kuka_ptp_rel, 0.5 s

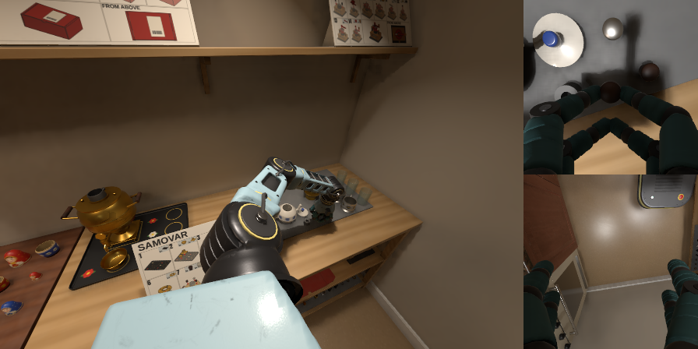R joints 25 128 -16 103 -54 94 90, 331 -478 1267, 0 0 -100, 0 100 0, 112, tips 19 -66 131, 19 66 131, -19 66 131, -19 -66 131. L joints 59 65 -87 57 -96 59 -15, 458 577 855, 3 15 -99, 98 -19 0, 14, tips 19 15 130, 19 -16 131, -19 -5 126, -19 5 126. Torso joints 801. Base. Head 78 36. Camera 71 86 1518, 17 79 -59, 98 -21 0

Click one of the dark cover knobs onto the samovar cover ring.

L: PTP_REL {A1 0.23, A2 0.56, A3 0.07, A4 0.94, A5 -0.38, A6 0.25, A7 0.44}
L: GRIP(0.0)
L: SET_thumb({thumb_x 0.0, thumb_y 12.5, thumb_z 8.1})
L: SET_index({index_x 0.0, index_y -17.5, index_z 15.0})
L: SET_middle({middle_x 0.0, middle_y -16.8, middle_z 13.3})
L: SET_ring({ring_x 0.0, ring_y 17.0, ring_z 13.2})
